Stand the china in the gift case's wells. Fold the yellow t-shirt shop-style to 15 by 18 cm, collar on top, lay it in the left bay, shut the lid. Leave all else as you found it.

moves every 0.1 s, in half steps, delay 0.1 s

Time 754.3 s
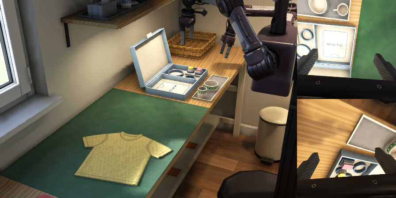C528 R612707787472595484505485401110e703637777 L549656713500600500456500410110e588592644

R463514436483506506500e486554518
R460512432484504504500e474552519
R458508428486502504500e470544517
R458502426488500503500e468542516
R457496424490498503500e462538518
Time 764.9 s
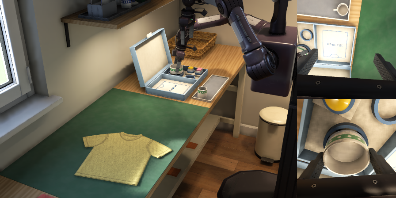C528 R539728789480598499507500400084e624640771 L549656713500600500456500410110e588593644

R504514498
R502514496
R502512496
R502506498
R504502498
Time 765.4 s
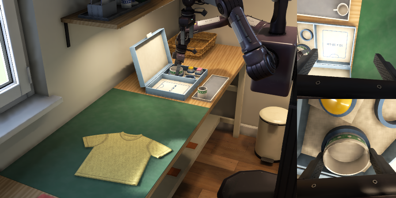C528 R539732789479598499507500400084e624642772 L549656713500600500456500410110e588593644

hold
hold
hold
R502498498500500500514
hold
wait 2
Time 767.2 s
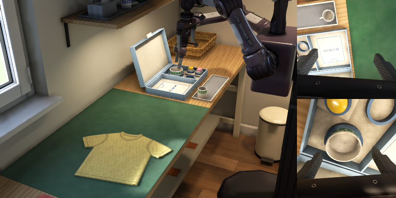C528 R542719787481598498510500401098e627634772 L546657698500600500434500425110e584588628

R531478454503476488500 L491516437500530500500e480504448
R533482450503474488500 L490516433500530500500e482504450
R535482450505472487500 L490516433500530500500e490502451
R536482448505472487500 L493514434500528500500e486508451
R534482446503472488500 L493514436500528500500e485510453
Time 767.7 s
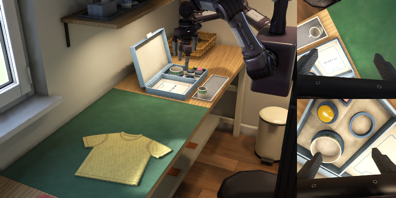C528 R550713776492600498533501405098e629627771 L543661681500600500415500447110e581588611

R532486440503472490500 L491516441498528500500
R529490434501472492496 L490516445498526500500
R528494428502470496500 L492516449500524500500e492512463
R526496423500470498500 L492516451500524500500e484518462
R523498419500470500500 L490518451500524500500
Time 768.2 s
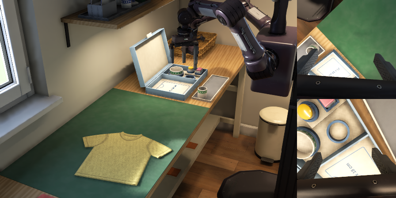C528 R558710759500600500557500418098e630622769 L540666666500600500404500470110e579590598

R523498419500470500496 L491518453500522500500
R523498419498468500500 L491516455500522502500e495514470
R523498421498468500496 L491514455500522502500e488520469
R523498421500470500500 L493516455498522500500e491518473
R523500421500470498497 L493516455498522500500
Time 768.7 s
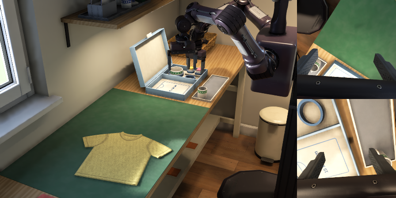C528 R564710737500600500579500439086e630620767 L537671653500600501400500492110e577595587

R525500421500470498500e479488476 L491516455500524500500
R523500421498470500500e479488474 L491516457500522500500e497518472
R520498431498474500500 L494514460500520500500
R518498444500478500500 L494510466500516500500
R514498460500484500500 L498506478498512500500
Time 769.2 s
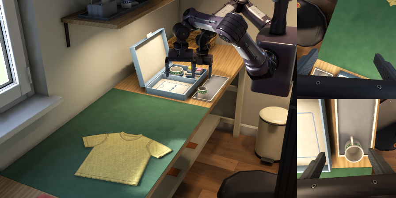C528 R570710716501600500593499463083e625617762 L534676641500600501401500514110e577599578

R509500477498490500497 L501504488498506502500
R505500489 L502500496500502502500
L502498500
hold
hold
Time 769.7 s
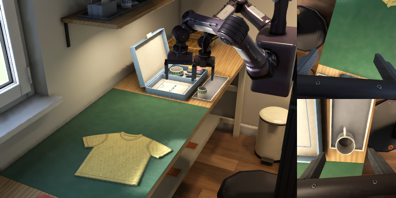C528 R572710710501600500596499471083e623617759 L533677637500600500402500519110e578600576

R504498502
hold
hold
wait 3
R502500504 L506498501
hold
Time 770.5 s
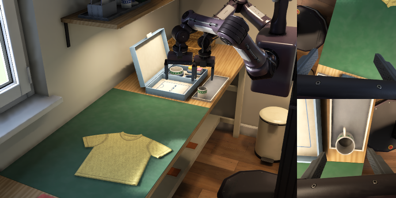C528 R572710710501600500596499471080e623617759 L533677637500600500402500519110e578600576

L504496502
hold
hold
R502506500
R502512498502500500496
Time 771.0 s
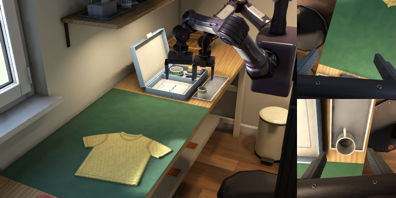C528 R572710710501600500596499470080e623617760 L534676637500600500402500519110e578600576

R500522498
R500532496500500502500
R498542496
R500546496
R500546498500500500495
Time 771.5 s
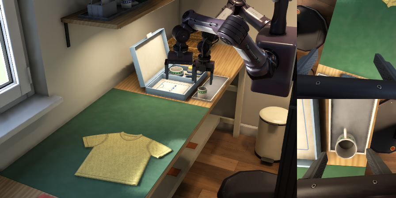C528 R571718709500600500596500471076e619621759 L534676637500600500402500519110e578600576

R500542500e486518498
R502536500500500502500
R504530500
R504520500
R502512502
